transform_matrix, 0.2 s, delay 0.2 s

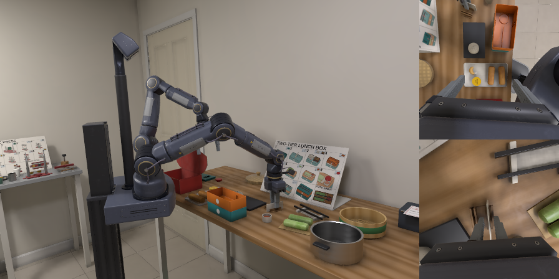R 614 -234 33, -1 0 -100, 12 -99 0, 22. L 373 26 261, 9 -23 -97, -93 -36 0, 110. Base. Camera 51 -1419 559, 22 96 -16, 97 -23 -5
right matrix: 0.993 0.116 -0.007 0.614 0.116 -0.993 0.002 -0.234 -0.007 -0.003 -1.000 0.033; gripper: 0.022
left matrix: 0.349 -0.933 0.086 0.373 -0.905 -0.359 -0.227 0.026 0.243 0.001 -0.970 0.261; gripper: 0.110
base: 0.000 0.000 0.000

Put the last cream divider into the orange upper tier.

right matrix: 0.993 0.116 -0.007 0.614 0.116 -0.993 0.002 -0.234 -0.006 -0.002 -1.000 0.033; gripper: 0.000
left matrix: 0.356 -0.933 0.049 0.366 -0.924 -0.360 -0.131 0.118 0.140 0.002 -0.990 0.312
